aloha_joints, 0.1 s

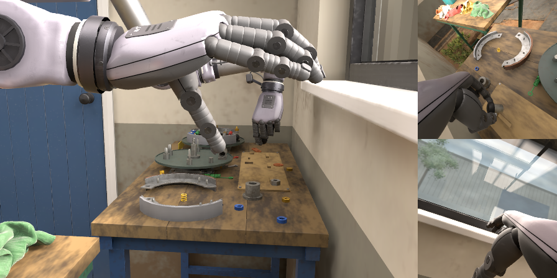R joints -37 8 140 6 -20 19, 381 -256 310, 70 26 -67, 71 -17 68, 96, tips 15 -12 123, 26 105 124, 5 106 125, -16 106 122, -40 102 103. L joints 13 34 87 46 -107 -108, 413 489 136, 10 38 -92, 32 86 39, 9, tips 15 -28 124, 22 -61 125, 5 -45 63, -12 -43 55, -28 -40 51. Torso joints 618. Base. Camera 374 -624 346, -11 98 -19, 99 11 0
[0.220, 0.585, 1.518, 0.804, -1.860, -1.891, 0.10, 0.015, -0.028, 0.124, 0.022, -0.061, 0.125, 0.005, -0.045, 0.063, -0.012, -0.043, 0.055, -0.028, -0.040, 0.051, -0.649, 0.144, 2.449, 0.102, -0.345, 0.328, 1.00, 0.015, -0.012, 0.123, 0.026, 0.105, 0.124, 0.005, 0.106, 0.125, -0.016, 0.106, 0.122, -0.040, 0.102, 0.103, 0.618, 0.000, 0.000, 0.000]

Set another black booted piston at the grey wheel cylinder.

[0.171, 0.616, 1.563, 0.721, -1.885, -2.051, 0.00, 0.023, -0.062, 0.110, 0.019, -0.029, 0.109, 0.005, -0.045, 0.063, -0.012, -0.043, 0.055, -0.028, -0.040, 0.051, -0.650, 0.142, 2.450, 0.104, -0.346, 0.325, 1.00, 0.015, -0.012, 0.123, 0.026, 0.105, 0.124, 0.005, 0.106, 0.125, -0.016, 0.106, 0.122, -0.040, 0.102, 0.103, 0.618, 0.000, 0.000, 0.000]
